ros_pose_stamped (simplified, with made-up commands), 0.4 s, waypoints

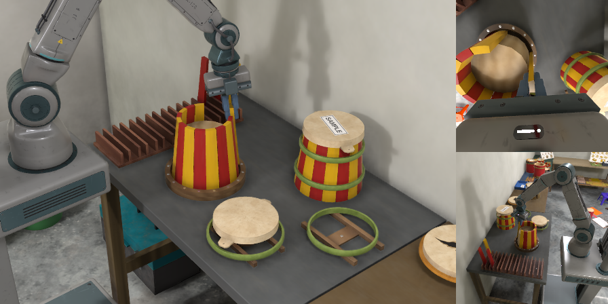R 511 -177 186, 7 -10 -99, 90 -41 11, 10. Camera -479 -1368 1071, 53 65 -54, 77 -63 1
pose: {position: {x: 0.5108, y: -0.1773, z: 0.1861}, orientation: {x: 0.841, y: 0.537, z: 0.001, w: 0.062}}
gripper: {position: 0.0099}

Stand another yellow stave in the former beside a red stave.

pose: {position: {x: 0.5084, y: -0.1765, z: 0.1627}, orientation: {x: 0.841, y: 0.537, z: 0.000, w: 0.062}}
gripper: {position: 0.0000}
